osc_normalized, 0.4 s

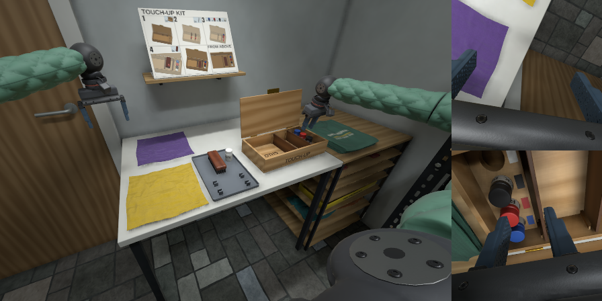R 578 -865 131, 21 -4 -98, 16 99 0, 39. L 903 -66 248, 0 0 -100, 0 100 0, 110. Base. Head -35 32. Camera 134 -58 522, 69 -48 -54, -57 -82 0

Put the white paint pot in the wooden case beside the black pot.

[0.085, 0.504, 0.016, 0.000, 0.000, 0.000, 0.23, 0.000, 0.000, 0.000, 0.000, 0.000, 0.000, -1.00, 0.000, 0.000, 0.000, 0.000, 0.000]
